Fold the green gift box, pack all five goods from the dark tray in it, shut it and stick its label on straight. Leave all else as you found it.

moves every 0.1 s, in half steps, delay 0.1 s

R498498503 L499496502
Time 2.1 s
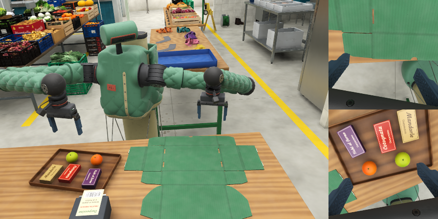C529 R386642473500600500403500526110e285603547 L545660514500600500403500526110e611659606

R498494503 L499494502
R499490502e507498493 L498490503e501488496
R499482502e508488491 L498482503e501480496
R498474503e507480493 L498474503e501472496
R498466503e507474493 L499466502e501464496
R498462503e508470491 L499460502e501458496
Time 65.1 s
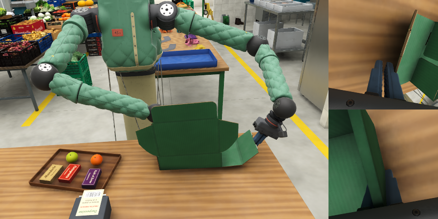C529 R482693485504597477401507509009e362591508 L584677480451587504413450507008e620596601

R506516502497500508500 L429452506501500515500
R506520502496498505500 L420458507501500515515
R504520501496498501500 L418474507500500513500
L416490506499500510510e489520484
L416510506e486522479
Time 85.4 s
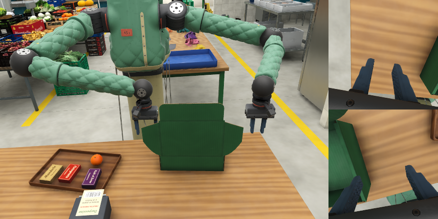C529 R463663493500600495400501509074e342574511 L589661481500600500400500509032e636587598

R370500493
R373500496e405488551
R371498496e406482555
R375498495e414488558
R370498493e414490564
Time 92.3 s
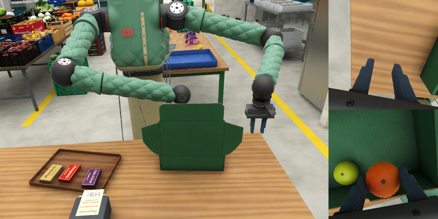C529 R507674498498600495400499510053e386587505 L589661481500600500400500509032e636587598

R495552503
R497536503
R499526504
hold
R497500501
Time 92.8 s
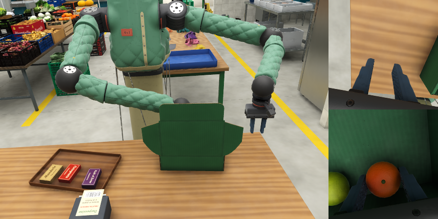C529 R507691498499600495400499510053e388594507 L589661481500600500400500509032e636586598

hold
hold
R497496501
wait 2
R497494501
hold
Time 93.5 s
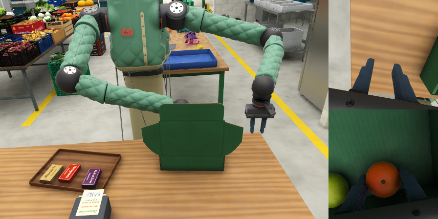C529 R507691498499600494400499510053e388594507 L589661481500600500400500509032e636587598

hold
hold
R499496502500500500514
hold
hold
hold
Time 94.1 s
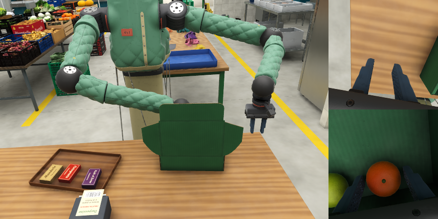C529 R507691498499600495400499510067e388594507 L589661481500600500400500509032e636587598

hold
R497494501
R497478503
R499454504
R494422500
R485394499
R460388493
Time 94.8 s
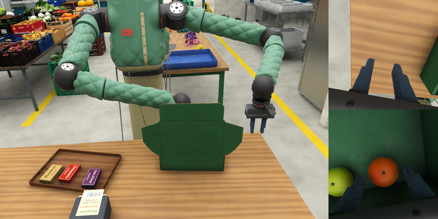C529 R507682498499600494400499510067e386589506 L589661481500600500400500509032e636587598

R422410487500502500500
R390442481500504500500
R373474475500504500500
R370494474500504500503e393486520
R370500474500504500500e395486525
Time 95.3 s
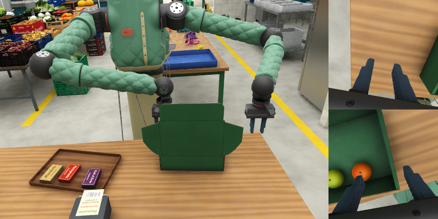C529 R485662494499600494401500512067e363576506 L589661481500600500400500509032e636587598

R373498477502504501504
R369500476502504501500
R371500477500504500500
R369498476500504500500
R369498476499504502500
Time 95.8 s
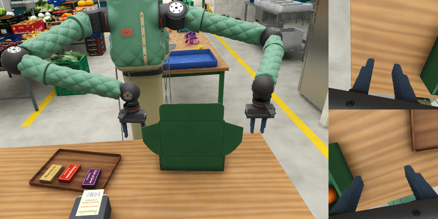C529 R450663486499600494401500515071e331572516 L589661481500600500400500509032e636586598

R368498473499504502503e412484549
R371498475500504500500
R371498475
R367500475500504500500
R369500476500504500500e436490555
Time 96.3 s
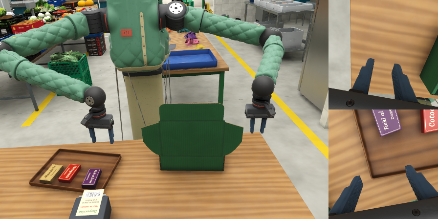C529 R415663479499600494402500519074e305568531 L589661481500600500400500509032e636587598

R371498477499504502500
R367498475499504502500
R399498482
R448498491500502500500
R490498499
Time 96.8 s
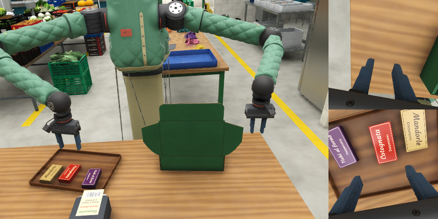C529 R384663473498600495402500522074e287566548 L589661481500600500400500509032e636587598

hold
hold
hold
R495532484500500500497
R490568467e534532467
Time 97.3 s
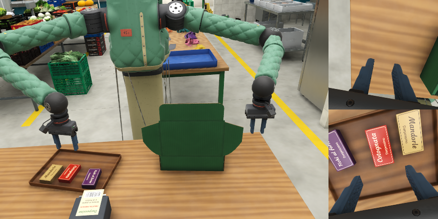C529 R381663472498600495403499522074e287566549 L589661481500600500400500509032e636587598

R492586468e536542468
R494586473499498497500e535540469
R496576486e528540478
R497558497
R497546503
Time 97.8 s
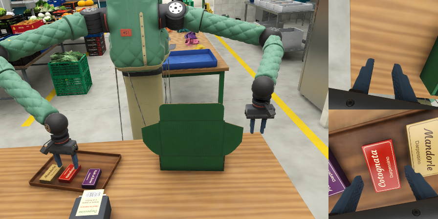C529 R379684465499600495402500522071e293574543 L589661481500600500400500509032e636587598

R499532502
R499518502
hold
hold
R499496502500500500497
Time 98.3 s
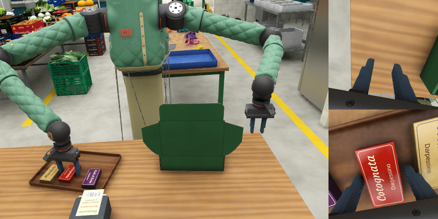C529 R379692465499600495402500522071e295579542 L589661481500600500400500509032e636587598

hold
hold
R497498501500500500497
hold
R499498502500500500497
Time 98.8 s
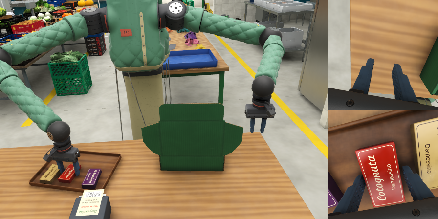C529 R379692465499600495402500522065e295579542 L589661481500600500400500509032e636587598

hold
R499498504500500500497
hold
R497498501500500500497
hold
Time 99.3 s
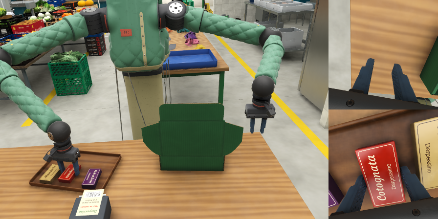C529 R380692465499600495402500522059e295579542 L589661481500600500400500509032e636587598

R497498501500500500497
hold
R499498502498500499497
hold
R499498502500500500500
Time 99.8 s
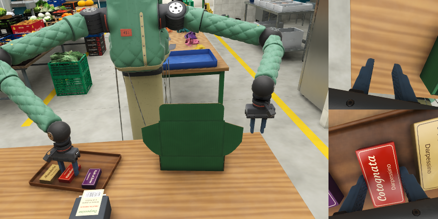C529 R379692465499600495402500522054e295579542 L589661481500600500400500509032e636587598

hold
hold
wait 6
R499476504
R499448504
R499408502
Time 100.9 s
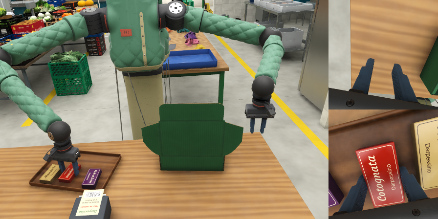C529 R380691465499600495402500522053e295578542 L589661481500600500400500509032e636587598

R505382504e492450499
R534380511
R569404521500498500500
R600446529
R617478534500496500500
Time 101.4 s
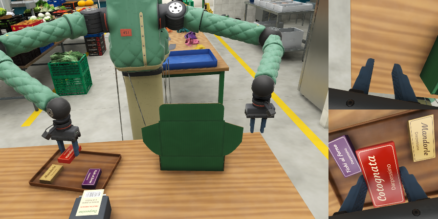C529 R385667466499600494402500521053e293567542 L589661482500600500400500509032e636587598

R625494537e576512435
R625498537500498500500e583508433
R624496539500498500500
R622496538501496498500
R627496537501496498500
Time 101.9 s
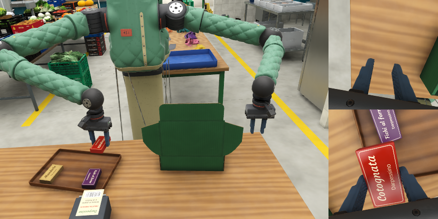C529 R420662476498600494402499519053e310568527 L589661481500600500400500509032e636587598

R625496535
R625498528500498500500e609516445
R625498522501496498500e618516448
R629496511e623514452
R625498499498498499500e625518459
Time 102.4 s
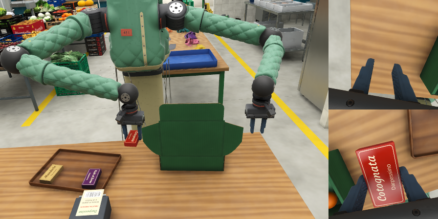C529 R456662484499600495401500516053e337572513 L589661481500600500400500509032e636587598

R628496494498496499500
R626496489
R630494484501498498500
R630496484500498500500
R628496483498496499500
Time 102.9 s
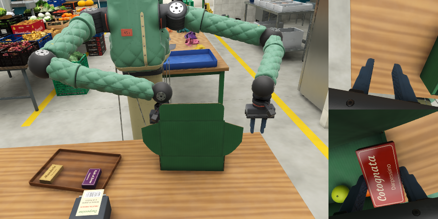C529 R490662481499600495401500514053e370575504 L589661481500600500400500509032e636587598

R630496484
R628500483499496497500
R623514485
R592550488498498499500
R564586491498498499500
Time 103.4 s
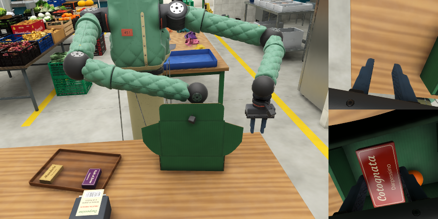C529 R522663477499600495401500511053e404579504 L589661481500600500400500509032e636587598

R527594494
R504584499
R494566500
R495552503
R497538501
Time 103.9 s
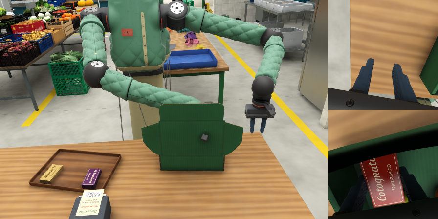C529 R534686475499600495400500510053e417592509 L589661481500600500400500509032e636587598

R497524501
R497510501
hold
hold
R497498501500500500512
R497496501
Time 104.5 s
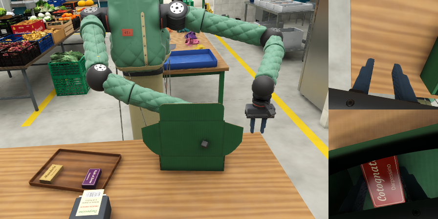C529 R534693475500600495400500510054e419595511 L589661481500600500400500509032e636587598

hold
hold
hold
R497494503
R497478503
R497452501
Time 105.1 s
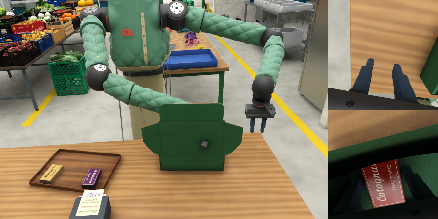C529 R534693475499600495400500510066e419595511 L589661481500600500400500509032e636587598

R495422503
R491392503
R470388509
R435400512
R402432516500502500500
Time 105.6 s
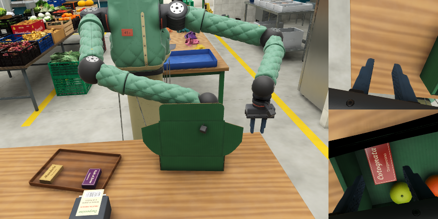C529 R532672475500600494400500510066e412583506 L589661481500600500400500509032e636587598

R382464520
R375490522502502501500
R372500523502504501500
R375502522502504501503
R373502521
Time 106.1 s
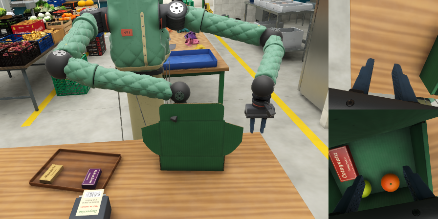C529 R502663480500600494401501512066e381576503 L589661481500600500400500509032e636587598

R369500522502502501504
R369500520500504500500
R370500516
R372500513501502503500
R374498507501502503500
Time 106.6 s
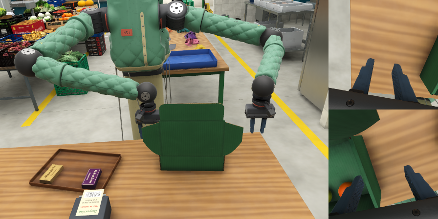C529 R468663485500600494401501514070e347573509 L589661481500600500400500509032e636587598

R374498501500502500500
R373498494500504500503
R372498487e410490549
R375496484e419488549
R373496482500502500500e422488552
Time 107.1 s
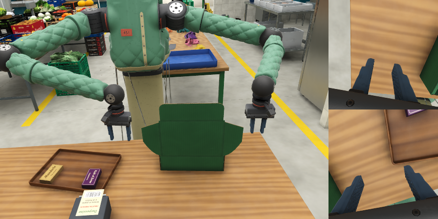C529 R434663484499600494401500516071e318570522 L589661481500600500400500509032e636587598

R373498484500504500500e425490555
R373500484e429490557
R375498482500502500500
R372498481500504500500
R375496482
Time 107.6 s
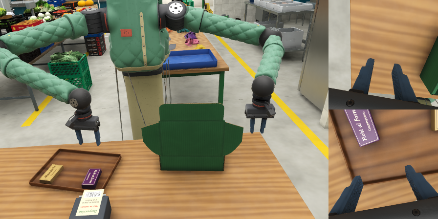C529 R403664480499600495402500518073e295566540 L589661481500600500400500509032e636587598

R375498482e450494555
R373498482499502502500e455490553
R373498482499504502500e460492550
R403498487
R455498496
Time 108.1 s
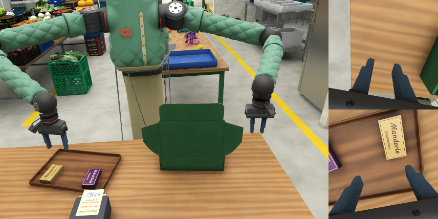C529 R366663474499600495402500521073e279564558 L589661481500600500400500509032e636587598

R489498501
hold
hold
R495532484
R490568465500500500497
